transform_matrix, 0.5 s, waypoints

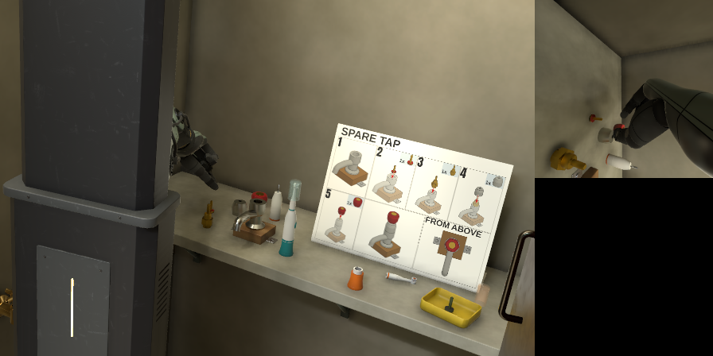R 550 22 91, 28 -59 -76, 90 43 0, 13, tips 20 34 148, 21 79 150, 8 52 90, -13 48 80. Camera -1039 -495 758, 91 21 -36, 27 -96 11
matrix: -0.328 0.902 0.279 0.550 0.682 0.431 -0.591 0.022 -0.653 -0.003 -0.757 0.091; gripper: 0.013; thumb: 0.020 0.034 0.148; index: 0.021 0.079 0.150; middle: 0.008 0.052 0.090; ring: -0.013 0.048 0.080

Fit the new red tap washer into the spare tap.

matrix: -0.337 0.896 0.291 0.551 0.680 0.445 -0.583 0.035 -0.651 0.002 -0.759 0.082; thumb: 0.019 0.033 0.149; index: 0.020 0.079 0.150; middle: 0.008 0.052 0.089
